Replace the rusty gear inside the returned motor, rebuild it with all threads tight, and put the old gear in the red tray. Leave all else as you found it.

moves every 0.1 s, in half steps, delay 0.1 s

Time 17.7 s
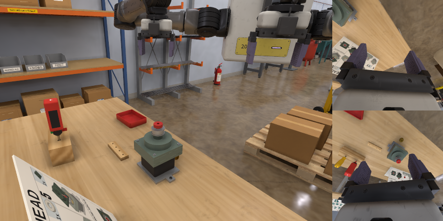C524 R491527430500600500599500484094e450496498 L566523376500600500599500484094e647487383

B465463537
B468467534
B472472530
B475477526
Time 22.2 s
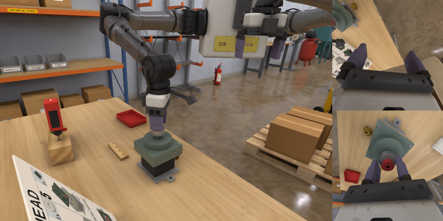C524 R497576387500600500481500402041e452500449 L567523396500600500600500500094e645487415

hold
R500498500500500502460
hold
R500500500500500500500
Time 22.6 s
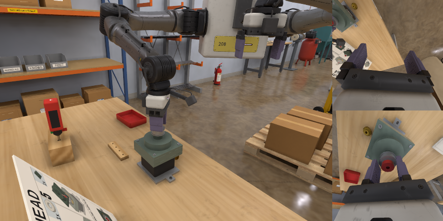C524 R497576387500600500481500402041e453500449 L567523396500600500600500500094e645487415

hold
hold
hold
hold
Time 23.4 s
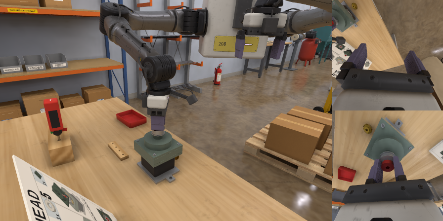C524 R497576387500600500510500400029e453499449 L567522396500600500600500500094e645487415

R500500500500386500500e500498498
R500500500500386500500
R500500498500386500500
R500500498500388500500e500498498
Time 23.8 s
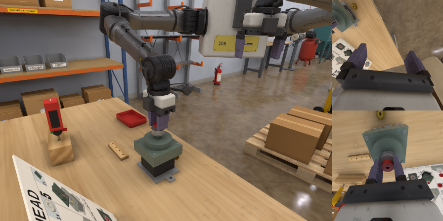C524 R497576387500600500579500439029e452500449 L567523396500600500600500500094e645487415

R500500498500388500500
R500500498500388500500
R500500498500386500500e500500498
R500500498500386500500
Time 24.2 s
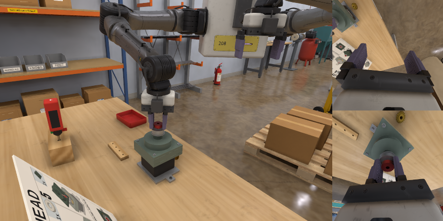C524 R497576387500600500600500504029e452499449 L567523396500600500600500500094e645487415

R500500498500388500500
R502500498500388500500e500498498
R502500498500388500500
R502500498500386500500
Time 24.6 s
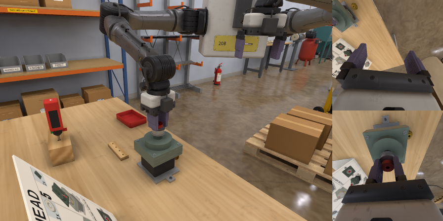C524 R497576387500600500558500581029e453499449 L567523396500600500600500500094e645487415

R502500498500386500500e500498498
R502500498500388500500
R502500500500388500500
R502500500500388500500e498498500
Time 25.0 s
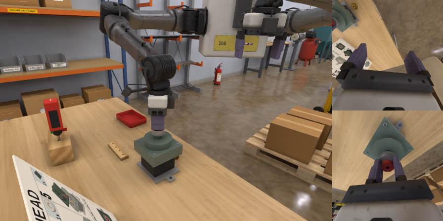C524 R497576387499600500482500598029e453499449 L567523396500600500600500500094e645487415

R502500500500386500500
R502500500500386500500
R502500500500388498500e498500500
R502500500500388498500
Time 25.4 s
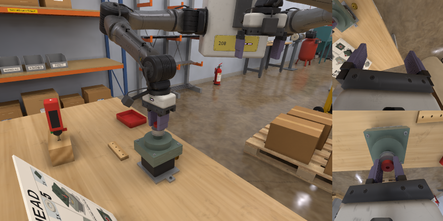C524 R497576387500600500416500555029e453499449 L567523396500600500600500500094e645487415

R502500500500386500500
R502500500500388500500e500496500 Le500502500
R500500500500394500500
R500500500500432500500
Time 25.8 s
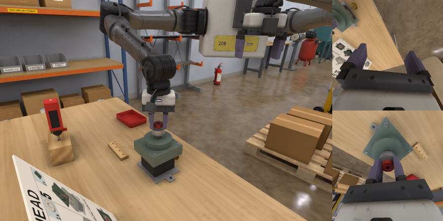C524 R497576387500600500402500479029e453499449 L567523396500600500600500500094e645487415

R500500500500474500500
R500500500500496500500
hold
R500500500500500500510
R500500500500500500509
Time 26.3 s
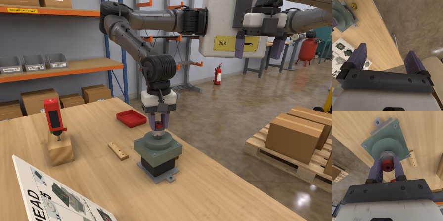C524 R497576387500600500405500468029e453499449 L567523396500600500600500500094e645487415

hold
hold
R500500500500508500500
R500500500500546500500
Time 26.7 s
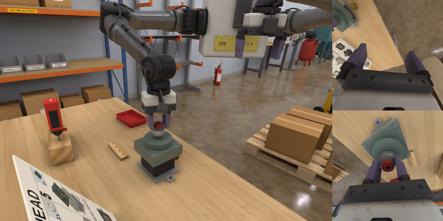C524 R497576387500600500405500468038e453499449 L567523396500600500600500500094e645487415

R500500500500588500500e500496500 Le500502500
R500500500500610500500
R500498500500614500500
R500500502500614500500e498502500
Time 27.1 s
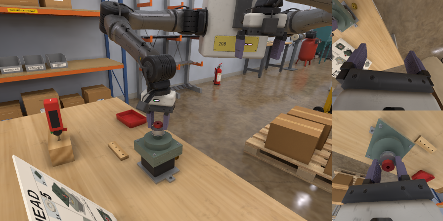C524 R497576387500600500408500538038e453499449 L567523396500600500600500500094e645487415

R500500500500616500500
R500500498500616500500e500498498
R500500500500616500500
R500500500500614500500e500498498
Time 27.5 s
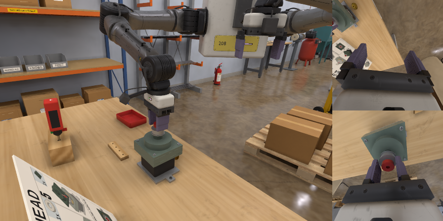C524 R497576387500600500466500594038e453499449 L567523396500600500600500500094e645487415

R500500500500614500500
R500500500500616500500
R500500500500616500500e500498500 Le500502500
R500502502500614500500
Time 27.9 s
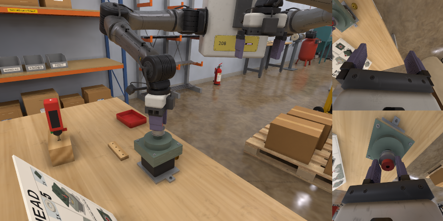C524 R497576387500600500536500593038e452499449 L567523396500600500600500500094e645487415

R500500500500614500500
R500500500500616500500e500500498
R500500500500616500500
R500500500500616500500e500498498
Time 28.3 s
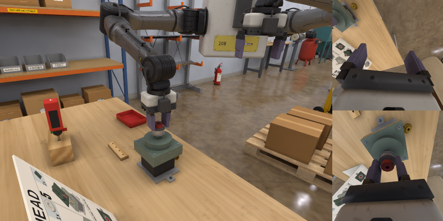C524 R497576387500600500596500527038e453499449 L567523396500600500600500500094e645487415

R500500500500614500500
R500500500500614500500e500498498
R500500500500616500500
R500500500500616500500
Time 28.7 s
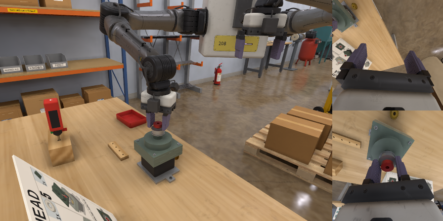C524 R497576387500600500585500448038e453499449 L567523396500600500600500500094e645487415

R500500500498614500500e498500500
R500500500498614500500
R500498500500612500500e498498500
R500498500500596500500
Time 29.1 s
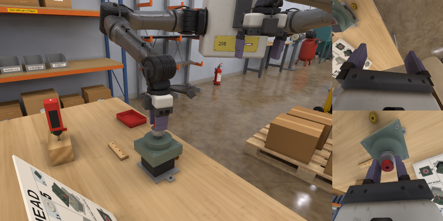C524 R497576387500600500521500402038e453499449 L567523396500600500600500500094e645487415

R500500500500574500500
R500502500500546500500
R500502500500526500500e500496498
R500500500500512500500
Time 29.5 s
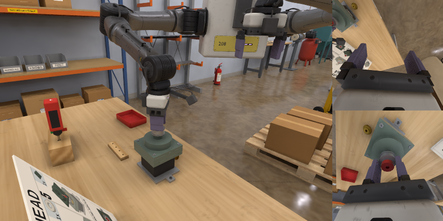C524 R497576387500600500482500402038e453500449 L567523396500600500600500500094e645487415

hold
hold
R500500500500500500462
hold
hold
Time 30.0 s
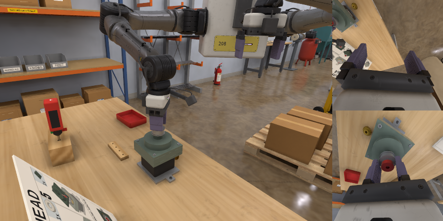C524 R497576387500600500480500402038e453499449 L567523396500600500600500500094e645487415

hold
hold
hold
R500500500500492500500
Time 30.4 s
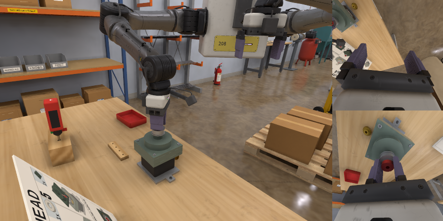C524 R497576387500600500480500402028e453499449 L567523396500600500600500500094e645487415

R500500500500454500500
R500500500500414500500
R500500500500392500500e500498498
R500500500500388500500
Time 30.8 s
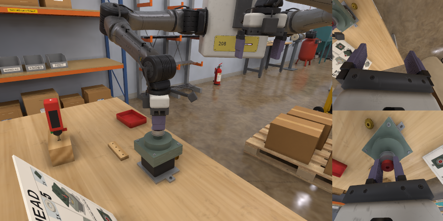C524 R497576387500600500530500405028e452499449 L567523396500600500600500500094e645487415

R500500500500388500500
R500500500500388500500e500498498
R500500498500386500500
R500500498500388500500
